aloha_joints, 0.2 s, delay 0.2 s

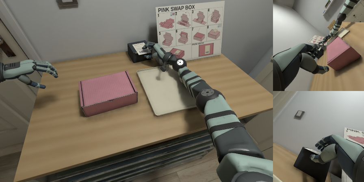R joints 77 29 67 26 -46 -27 -40, 749 -227 82, 57 70 -44, 57 6 82, 30, tips 12 18 104, 18 60 106, 4 61 105, -10 61 102. L joints 132 55 41 87 -3 -53 -82, 538 202 163, 13 -48 -87, -23 83 -50, 50, tips 13 -8 105, 18 -71 105, 3 -71 105, -11 -71 102. Torso joints 628. Base. Head -14 49. Camera 127 -17 499, 64 -16 -75, -25 -97 0
[2.306, 0.964, 0.710, 1.524, -0.056, -0.931, -1.432, 0.62, 0.013, -0.008, 0.105, 0.018, -0.071, 0.105, 0.003, -0.071, 0.105, -0.011, -0.071, 0.102, 1.339, 0.508, 1.162, 0.453, -0.810, -0.468, -0.700, 0.37, 0.012, 0.018, 0.104, 0.018, 0.060, 0.106, 0.004, 0.061, 0.105, -0.010, 0.061, 0.102, 0.628, 0.000, 0.000, 0.000, -0.250, 0.850]

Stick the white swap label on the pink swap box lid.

[2.293, 0.955, 0.717, 1.509, -0.061, -0.937, -1.426, 0.62, 0.013, -0.008, 0.105, 0.018, -0.071, 0.105, 0.003, -0.071, 0.105, -0.011, -0.071, 0.102, 1.319, 0.482, 1.202, 0.406, -0.792, -0.507, -0.711, 0.31, 0.012, 0.021, 0.104, 0.018, 0.056, 0.106, 0.004, 0.057, 0.105, -0.010, 0.058, 0.102, 0.627, 0.000, 0.000, 0.001, -0.249, 0.850]
